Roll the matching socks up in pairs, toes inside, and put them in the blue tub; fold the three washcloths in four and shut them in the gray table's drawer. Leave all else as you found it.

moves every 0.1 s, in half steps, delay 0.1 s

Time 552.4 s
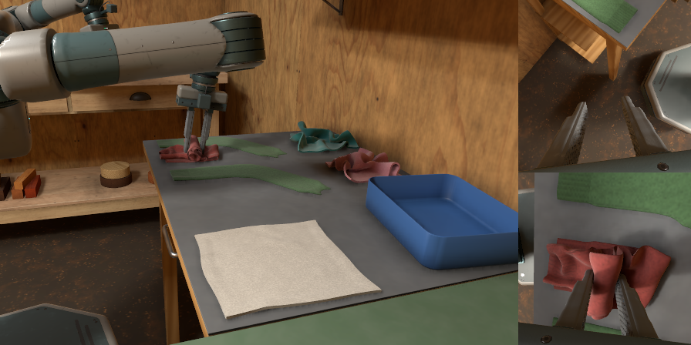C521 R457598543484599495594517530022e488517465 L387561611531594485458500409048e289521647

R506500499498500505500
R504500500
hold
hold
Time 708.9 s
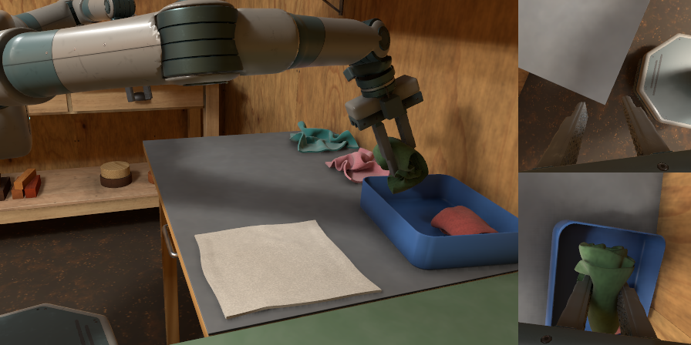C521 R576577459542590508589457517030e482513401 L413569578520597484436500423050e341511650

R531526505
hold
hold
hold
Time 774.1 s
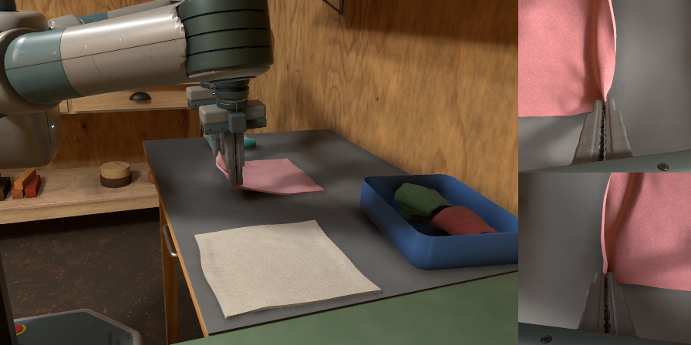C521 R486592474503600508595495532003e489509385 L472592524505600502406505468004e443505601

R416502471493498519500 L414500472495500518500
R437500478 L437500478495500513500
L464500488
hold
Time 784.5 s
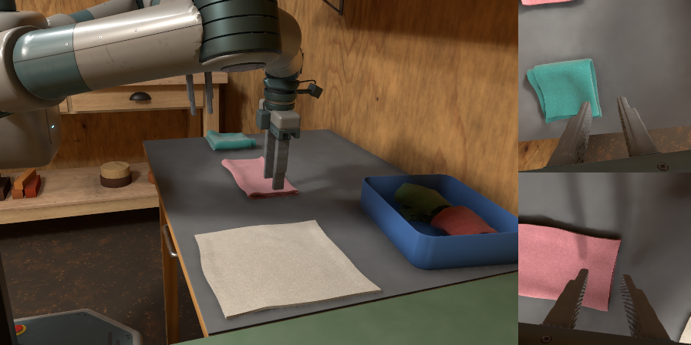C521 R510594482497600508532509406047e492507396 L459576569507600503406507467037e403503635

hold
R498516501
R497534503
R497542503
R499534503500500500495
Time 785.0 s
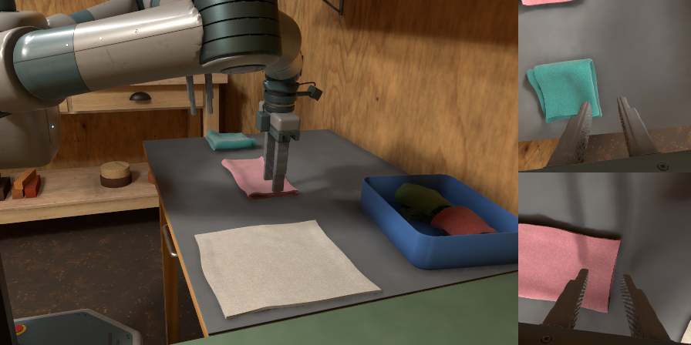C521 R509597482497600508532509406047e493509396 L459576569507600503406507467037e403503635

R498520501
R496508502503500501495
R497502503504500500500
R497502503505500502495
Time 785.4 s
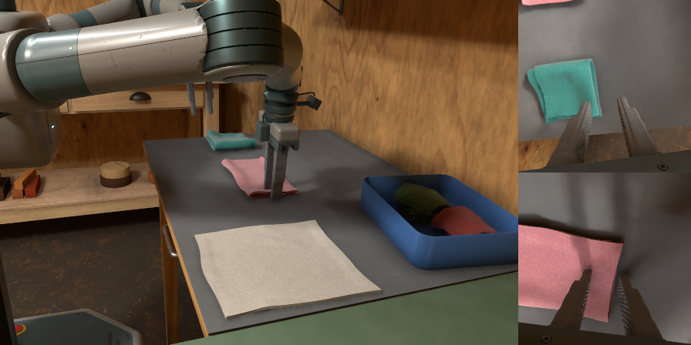C521 R510600483497600509532509406037e493510396 L459576569507600503406507467037e403503635

R496502506505500502500
R495500504505500502495
R494500507505500502500
R495500504505500502495
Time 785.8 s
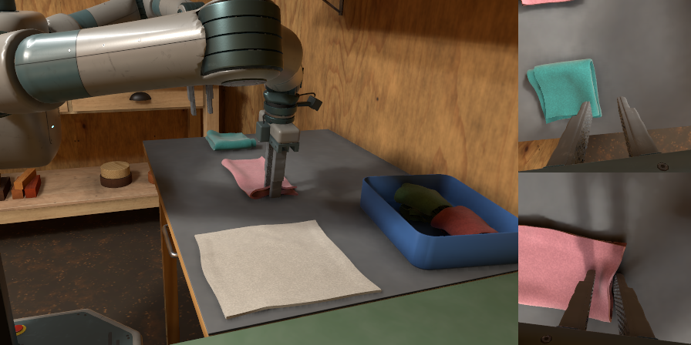C521 R509600484496599512532513406027e493511395 L459576569507600503406507467037e404503635

R495502504
R495502504504500500496
R496500506
R495500504502500499495
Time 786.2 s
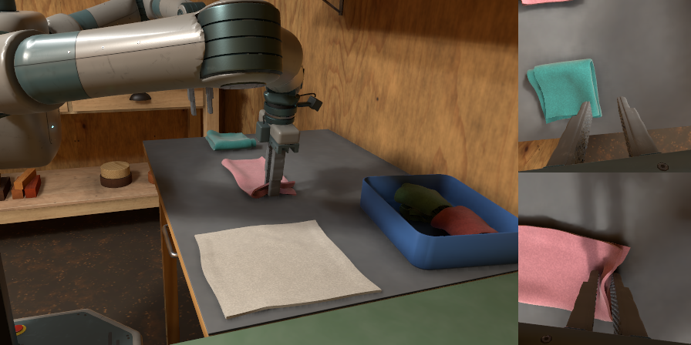C521 R509600485495599514532515407017e493512394 L459576569507600503406507467037e404503635

R496500506
R495500504
hold
hold
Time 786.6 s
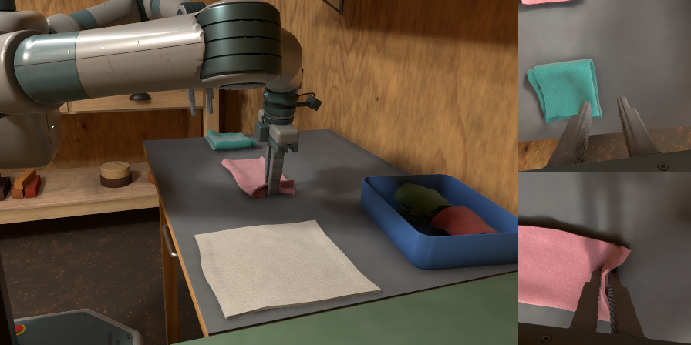C521 R509600485496599515532515407013e493512395 L460576569507600503406507467037e404503635

hold
R494482507498500501500
R494466511
R492454517497500499500
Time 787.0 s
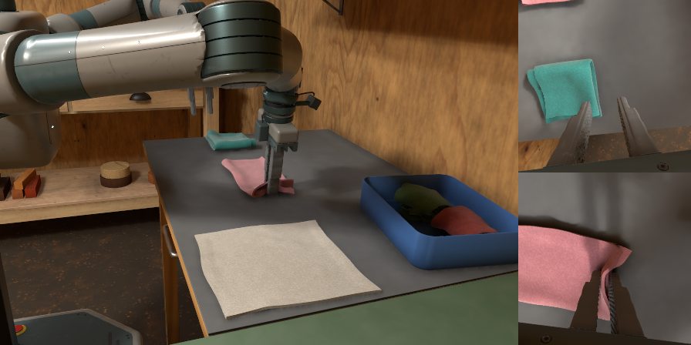C521 R508598486495599514532515406013e493511396 L460576569507600503406507467037e403503635

R491452519495500498500
R489454525495500498500
R487456530493500499500
R486462535492500497500
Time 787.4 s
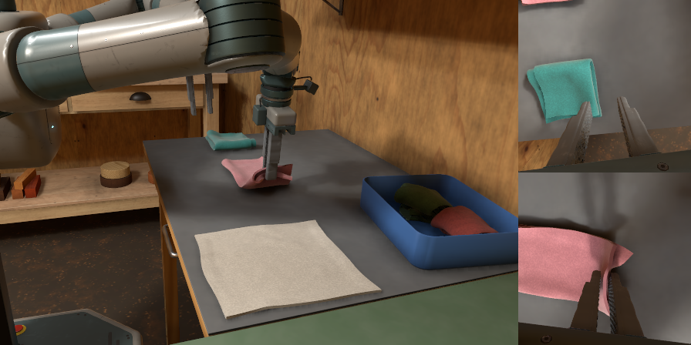C521 R507591490496599511532512406013e493506400 L459576569507600503406507467037e403503635

R485466538492500497500e505468557
R484470541492500497500
R484476541492500497500
R483480543492500497500
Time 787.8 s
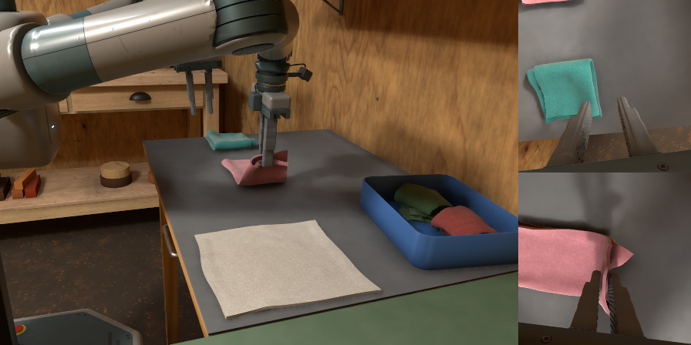C521 R505586497498600507532507406013e494501409 L459576569507600503406507467037e403503635

R483484543492500497500
R486488531
hold
R495496504
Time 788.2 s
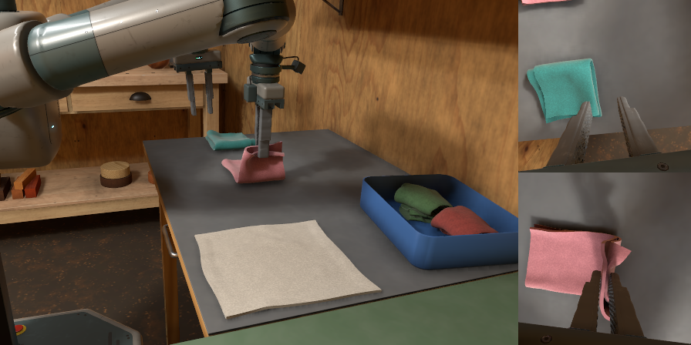C521 R503584502499600503532503405013e494499417 L459576570507600503406507467037e404503635

hold
hold
hold
R493502514499500498500
R487504530497500497500
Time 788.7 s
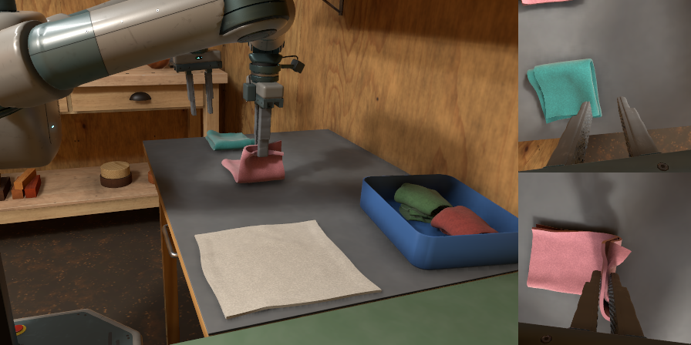C521 R503584503499600503532503405013e494499418 L459576569507600503406507467037e403503635

R484506542495500498500
R483508545493500499500
R483510543493500499500
R484512541492500497500
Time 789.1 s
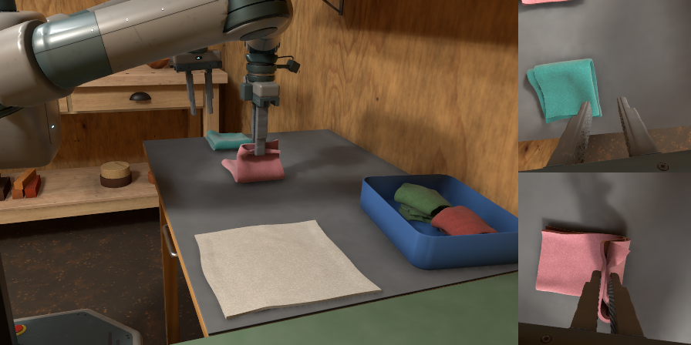C521 R500585509500600500532500405013e495498428 L459576569507600503406507467037e403503635

R485514538492500497500
R485516538494500496500
R486518535494500496500
R487520533494500496500
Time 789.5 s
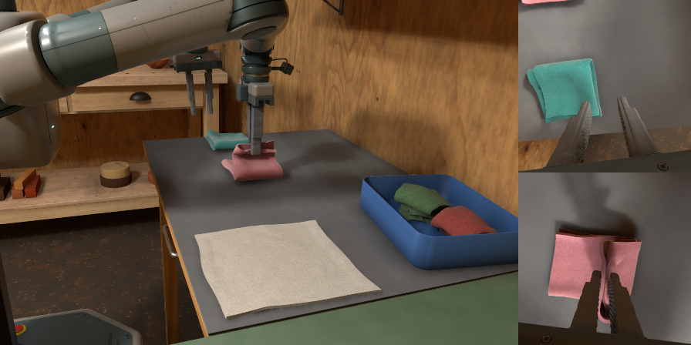C521 R498588516501600495532495406013e494499438 L459576569507600503406507467037e403503635

R487520530492500497500
R487520530492500497500
R488518527492500497500e492506554
R489516525494500496500
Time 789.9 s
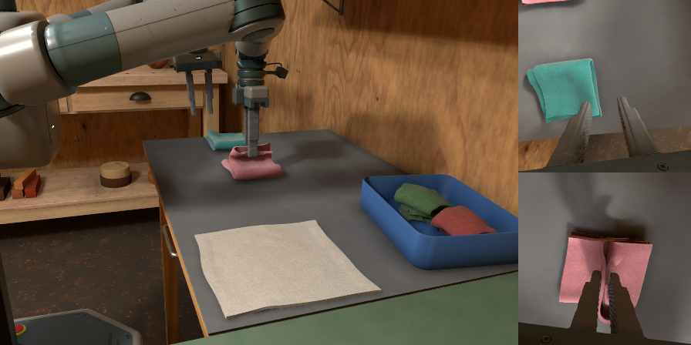C521 R496591521503600491532490406013e493500447 L459576569507600503406507467037e403503635

R489516523494500496500
R490514522
R493510514
hold
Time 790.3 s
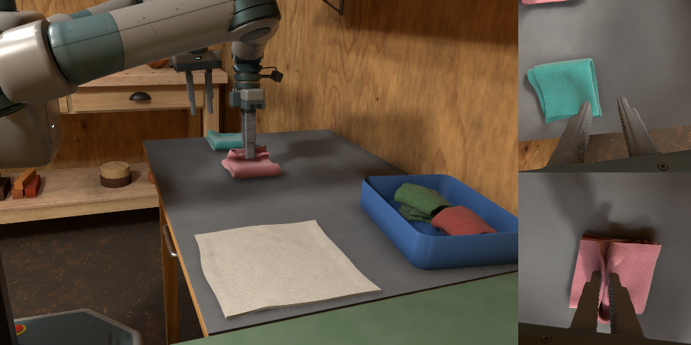C521 R495594526504599487532487406013e492501453 L459576569507600503406507467037e404503635

hold
R499498498500500500500
hold
hold
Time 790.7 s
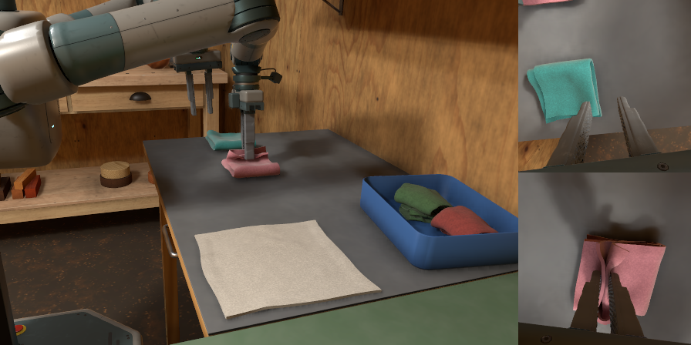C521 R495595526504599487532486406013e492501454 L459576569507600503406507467037e404503635

R498498501505500502509
R497498503511500504518
R498498505515500504500
R497498508518500505509
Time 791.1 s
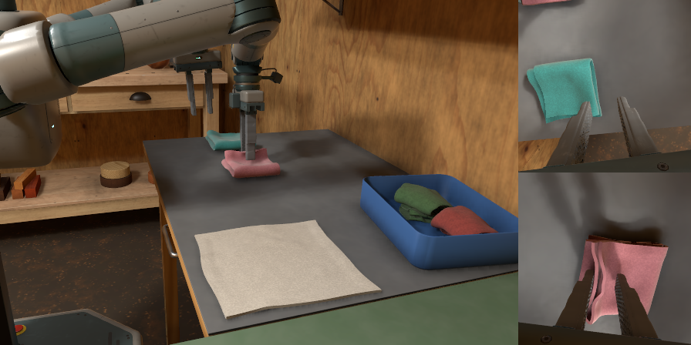C521 R494595527503600491532491406031e493502451 L459576569507600503406507467037e404503635

R497498512518500505500
R498498514519500507500
R499498518519500507500
R503498521520500506500
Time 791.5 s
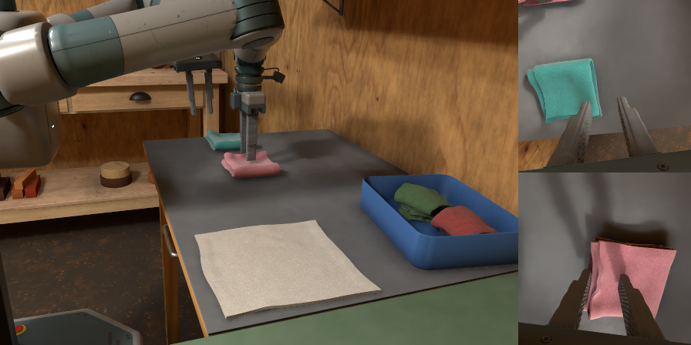C521 R494595529499600501532501405040e495504446 L459576569507600503406507467037e403503635

R503496525521500508500
R505496529521500508500
R505496535521500508500
R505496540520500506500
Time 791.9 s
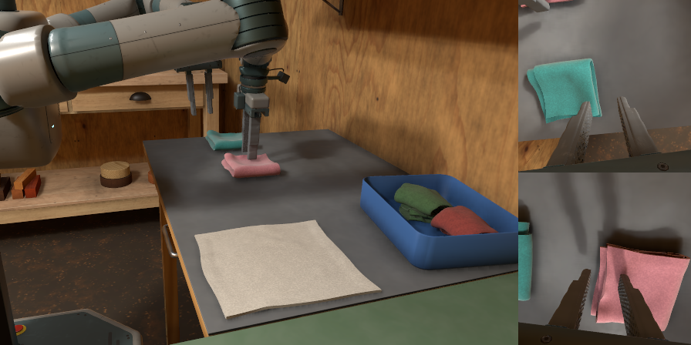C521 R495594534495599513532514406040e496508443 L459576569507600503406507467037e403503635

R501494535518500505500
R499490527515500504500
R496476511512500503500
R497462497507500501500
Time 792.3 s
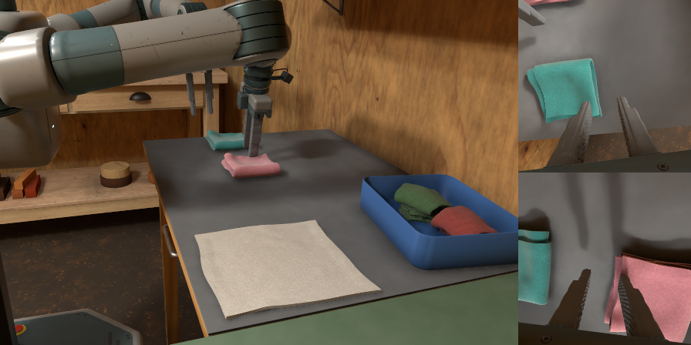C521 R495593539493597521532523408040e497511441 L459576570507600503406507467037e403503635

R497452484500500500500
R495448474495500498500
R493450461492500497500
R496452449489500496500
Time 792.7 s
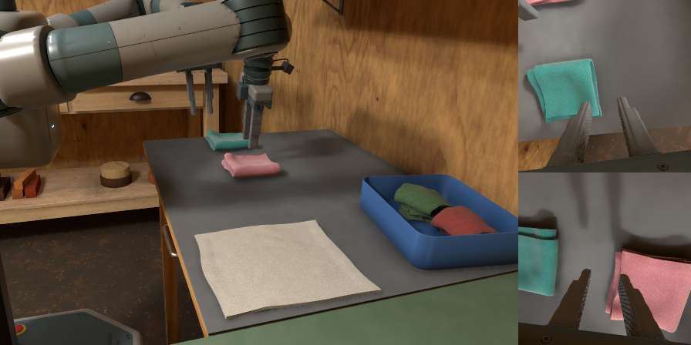C521 R495586536493598521532522408040e496506438 L459576569507600503406507467037e403503635

R498456433488500497500
R499458428488500497500
R498470444490500498500e494472472
Re494478487
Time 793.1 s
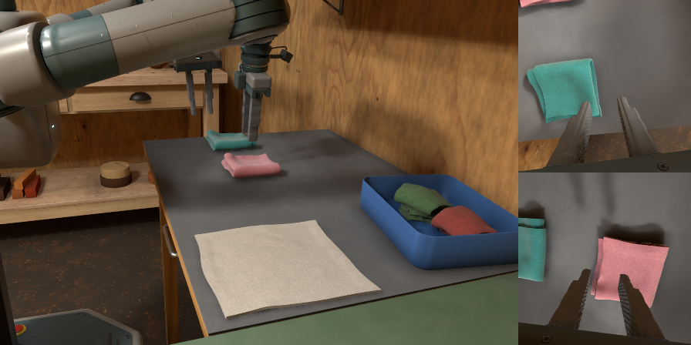C521 R495579526495599515532515406040e495500432 L459576569507600503406507467037e403503635

hold
hold
hold
R498498496
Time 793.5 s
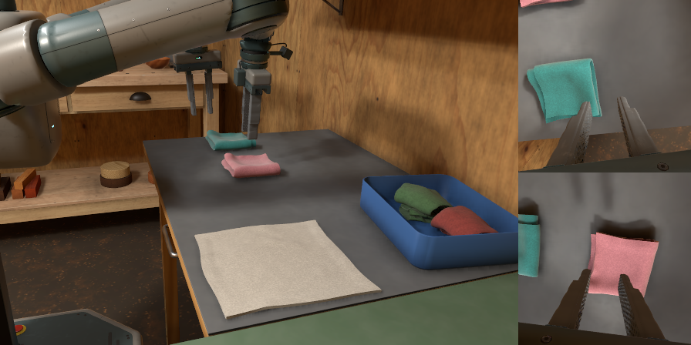C521 R495578525495599513532514406040e494498432 L459576569507600503406507467037e403503635

hold
hold
R497498495
hold
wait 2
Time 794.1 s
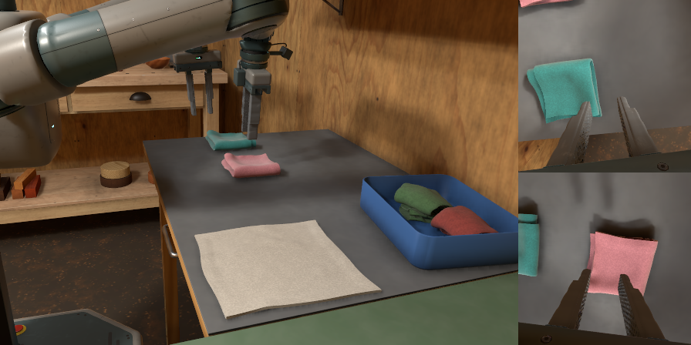C521 R495578524495599513532514406040e494498431 L459576569507600503406507467037e403503635

hold
B500496495
B499486482
B498471465
B497458449
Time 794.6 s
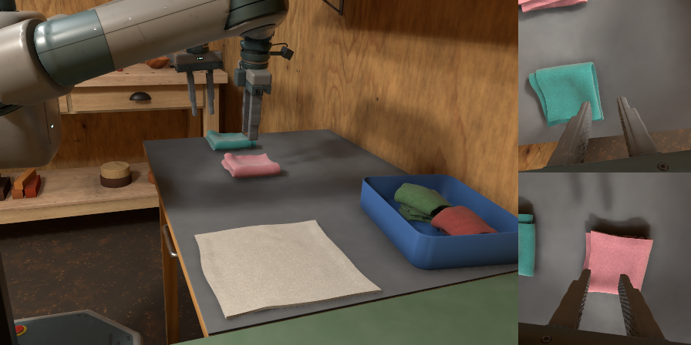C521 R497578517496599513529513405040e493498419 L463577564507600502405507471037e413502627

B496449439
B495447436
B495451440
B496461451
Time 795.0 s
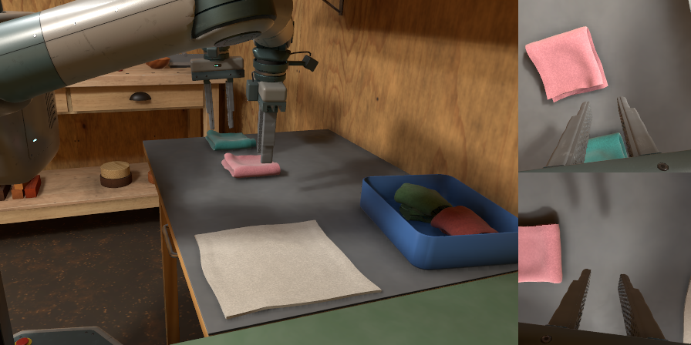C521 R505579469498599514512514402040e484498374 L480576521507600502401507488037e442502593

B498475468
B499490486
hold
L499502507
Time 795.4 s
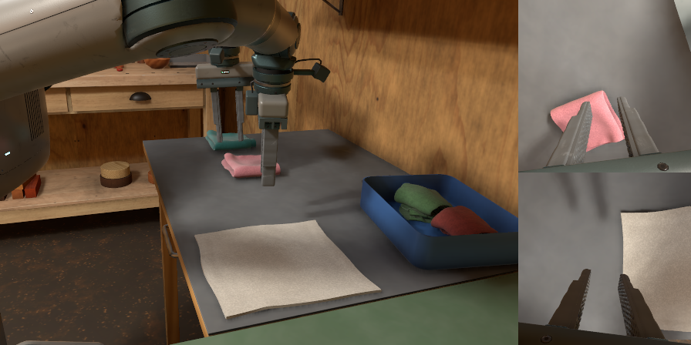C521 R505578449499599515504515401040e479498361 L485576503507600502400507496037e449503582

hold
hold
hold
hold
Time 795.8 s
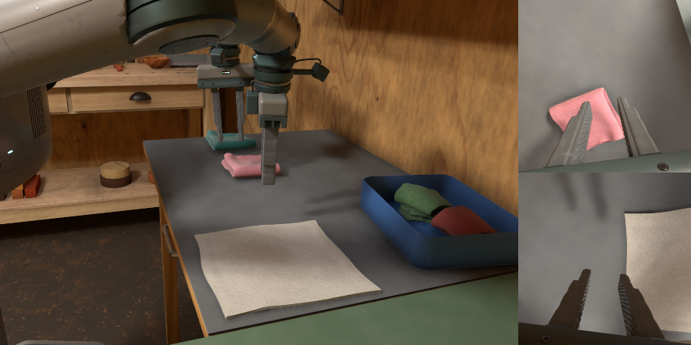C521 R506578451499599514504514401040e479498361 L485576504507600501400507496037e450503582

hold
hold
hold
hold
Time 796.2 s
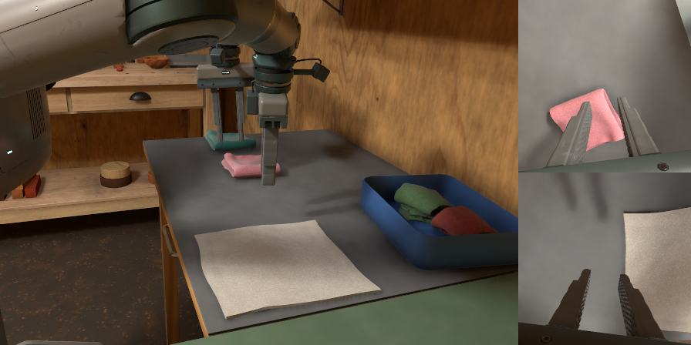C521 R506578451499599514504514401040e479498361 L485576504507600501400507495037e449503582

R494500478499486498500 L496500478500498500500
R490500460498472496500 L495502460500496500500
R490502445498462496500 L492502444500494500500
R489502439500458496500 L491502438500494500500
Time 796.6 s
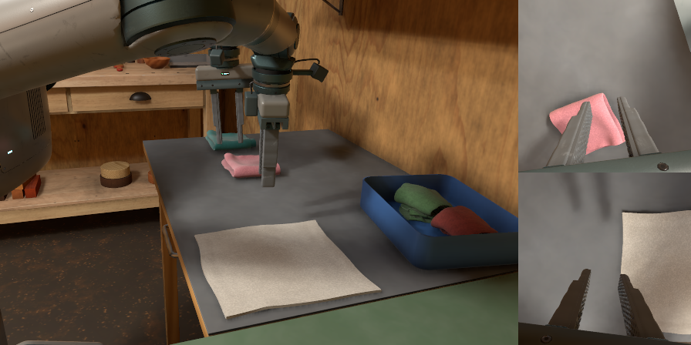C521 R505579446499599513516513402040e478498357 L484577499507600501400507494037e453502579

R489502439498458496500 L490502436500494500500
R487500440497456495500 L493504437500494500500
R487500440497456495500 L493504437500492500500
R487502440497456495500 L493504437e538488445
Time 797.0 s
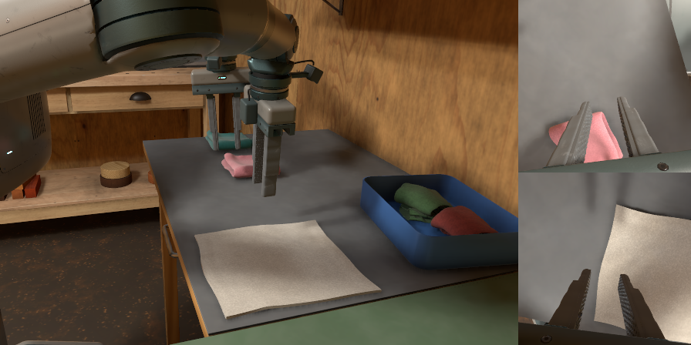C521 R503579436499599512540511409040e476501349 L483578489507600501401507490037e460500570

R487502440497458495500 L491502438498494501500e536488444
R489502439497458495500 L491502438498494501500
R488502441498458496500 L491502438498492501500
R488502441498456496500 L491504438500492500500
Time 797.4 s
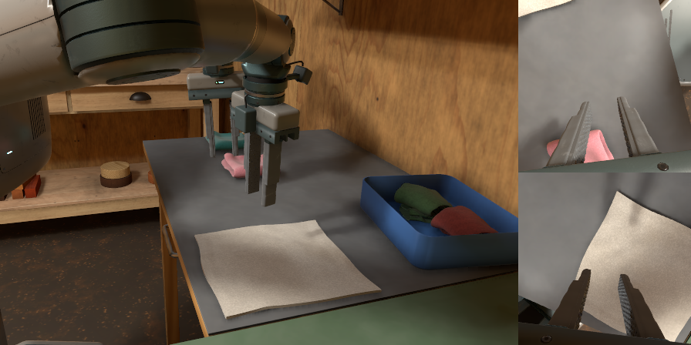C521 R502580427499599511561509421040e472502340 L482578479507600501401507486037e465498561

R488502441498456496500 L492504440500494500500
R489502439497456495500 L492504440500494500500
R488502441497458495500e476506458 L492502440498494501500
R488502441496458495500 L491502438498494501500
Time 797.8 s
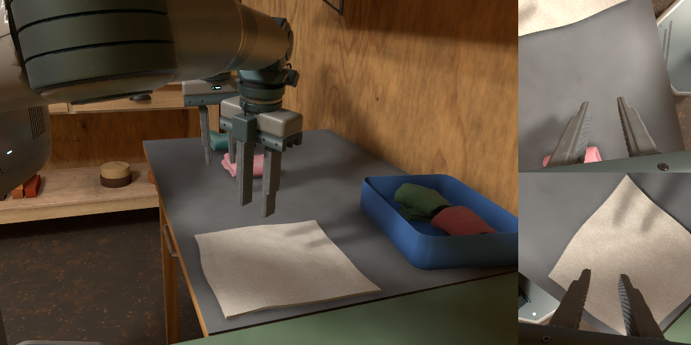C521 R500580417499600510579506439040e469505332 L481579469506600502402507482037e471497551

R488502441496458495500 L492504440498494501500
R488502441497458495500 L492504440500492500500e524494438
R488502441497456495500 L492504440500492500500e522494439
R490502441497456495500 L492504440500494500500e521494435
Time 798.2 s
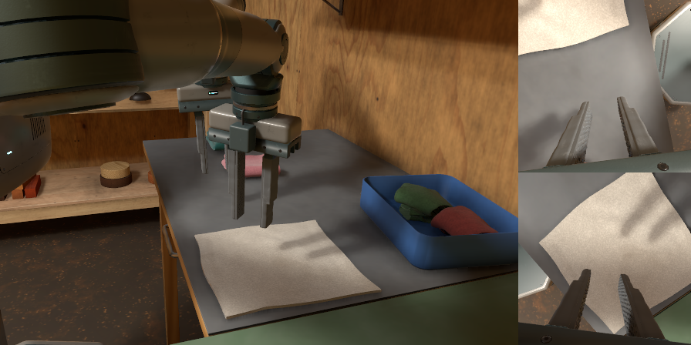C521 R498581407500600508591503459040e464506324 L480580459506600502403506478037e474496541

R488502441497456495500 L492504440500494500500
R488502441498458496500 L492504440500494500500
R488502441497458497500 L492504440498494501500
R489500443496458495500 L492502440497494499500
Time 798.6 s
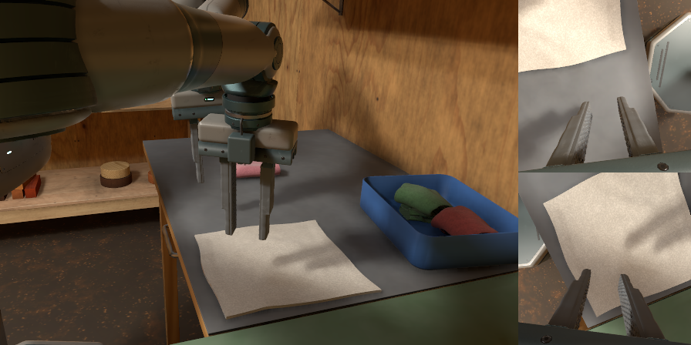C521 R497582397501600507599500483040e458508317 L479581449505600502403506475037e478496530

R489500443497458495500 L493504442497494499500
R489500443497456495497 L493502442500494500500
R488502441497456495500 L492504440500492500500
R489502443496456495500 L492502440500492500500
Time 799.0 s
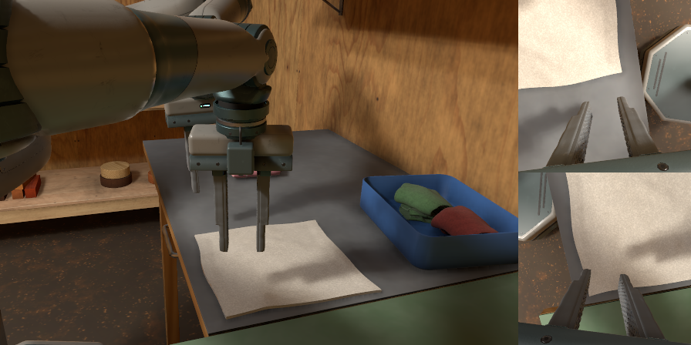C521 R495582388503600506600497508037e452511310 L478582439505600502404506472037e480496520

R489502443496458495500 L490504441e507502439
R489502448497460495500 L492502444498494501500e504500443
R491500462498472496500 L493502461
R495500480499484498500
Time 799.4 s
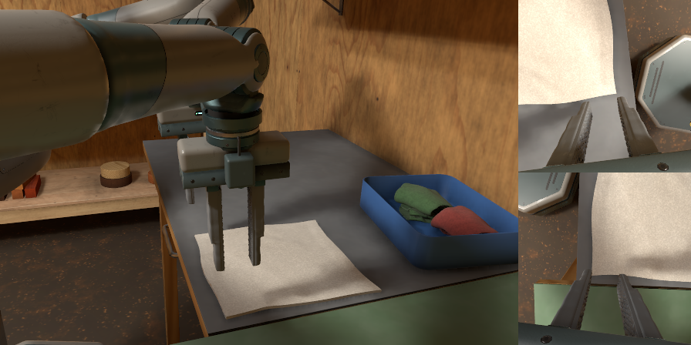C521 R494583379504600506595494530037e445513304 L477582430505600502405505468037e480496511

R497498495
hold
L498498501
hold
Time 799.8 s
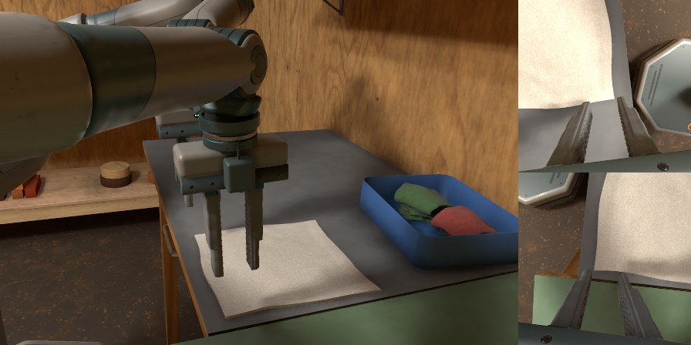C521 R494583378504600505594494532037e445513303 L477583429505600502406505468037e480496510

hold
hold
R498498505
hold
hold
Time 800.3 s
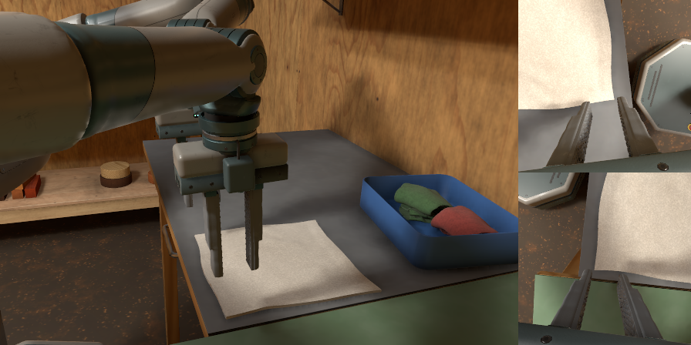C521 R494583378504600505595494532037e445513303 L477582429505600502405505468037e480496510

hold
R499496503
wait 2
R497524503e507506506 L498524501
R494548505497500499500 L498548501
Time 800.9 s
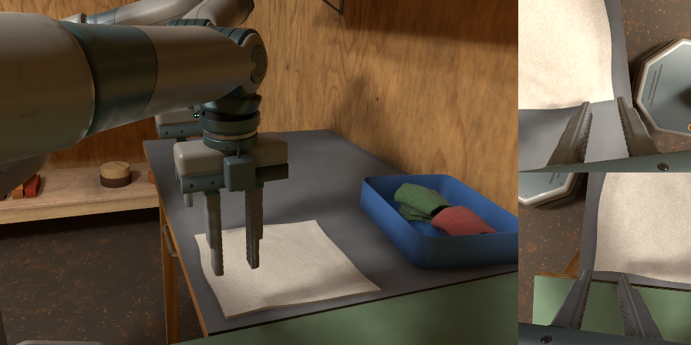C521 R494583378504600505595494532037e445513303 L477583429505600502406505468037e481496510

R492566506 L496564500
R494564505496500500500 L498564501
R495556503495500498500 L496556500
R495548503 L496548502
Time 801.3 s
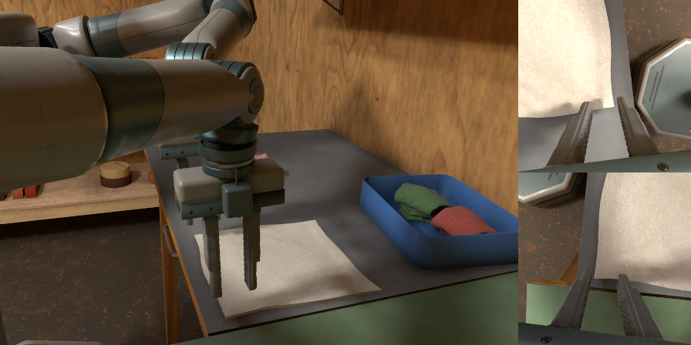C521 R493594379504600503595495532037e447517304 L477593428504600502405505468037e483503508

R495538503 L496540502
R496528502 L498530501
R498520501 L498524501
R498514501 L498516501
